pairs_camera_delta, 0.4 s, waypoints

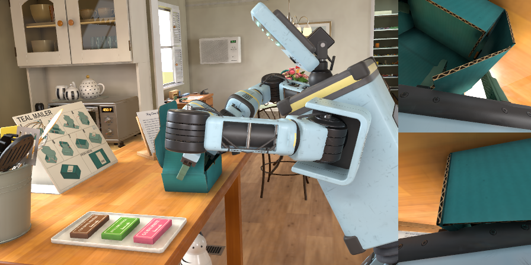R 7 130 1601, -43 81 39, -23 32 -92, 17. L -52 117 1381, -36 71 60, -19 58 -79, 65. Base. Camera 1365, -5 -98 -19

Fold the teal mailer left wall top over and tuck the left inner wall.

R: position x=-2 y=+19 z=+6 rotation rx=+0.9 ry=+0.0 rz=+1.4 grip=-1 | L: position x=+0 y=+32 z=+19 rotation rx=-13.4 ry=+0.0 rz=+7.2 grip=-9 | base forward=+0 left=+0 turn_left=+0.0
